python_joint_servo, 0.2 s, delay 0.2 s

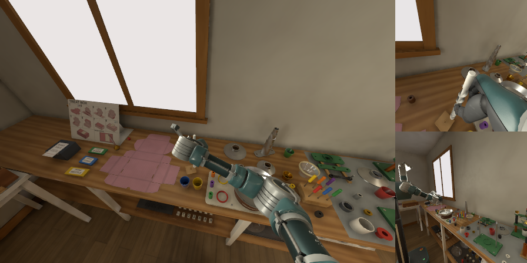R joints 57 4 -73 92 12 -101 119, 567 139 206, 27 31 -91, 75 -66 0, 4, tips 15 33 124, 16 61 125, 6 44 67, -10 40 59, -21 40 54. Torso joints 797. Base. Camera 137 20 727, 73 18 -66, 23 -97 0
arm.servo_j([0.987, 0.066, -1.271, 1.608, 0.206, -1.762, 2.078])
arm.gripper.move(0.004)
arm.move_thumb(0.015, 0.033, 0.124)
arm.move_index(0.016, 0.061, 0.125)
arm.move_middle(0.006, 0.044, 0.067)
arm.move_ring(-0.010, 0.040, 0.059)
arm.move_little(-0.021, 0.040, 0.054)
torso.move(0.797)
base.move(0.000, 0.000, 0.000)

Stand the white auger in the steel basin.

arm.servo_j([0.983, 0.364, -1.191, 1.938, 0.314, -1.773, 1.980])
arm.gripper.move(0.000)
arm.move_thumb(0.017, 0.049, 0.118)
arm.move_index(0.019, 0.045, 0.119)
arm.move_middle(0.006, 0.044, 0.064)
arm.move_ring(-0.010, 0.042, 0.057)
arm.move_little(-0.021, 0.041, 0.052)
